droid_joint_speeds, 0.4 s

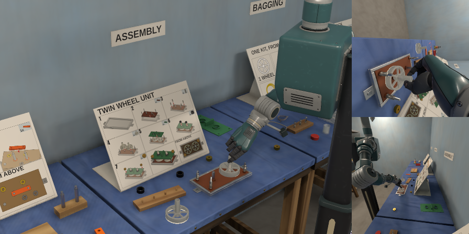R joints 17 65 -76 125 21 -18 -33, 303 -89 74, 55 9 -83, -17 99 0, 4, tips 16 33 124, 16 60 125, 7 45 63, -10 43 56, -22 42 51. Torso joints 843. Base. Camera -258 1300 980, 44 -78 -45, -87 -50 1

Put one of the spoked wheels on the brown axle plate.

[0.01, 0.00, 0.00, 0.00, 0.01, 0.00, 0.00, 0.93, -0.003, -0.033, 0.009, -0.005, 0.032, 0.011, 0.000, 0.000, 0.000, 0.000, 0.000, 0.000, 0.000, 0.000, 0.000, 0.000, 0.000, 0.000, 0.000]
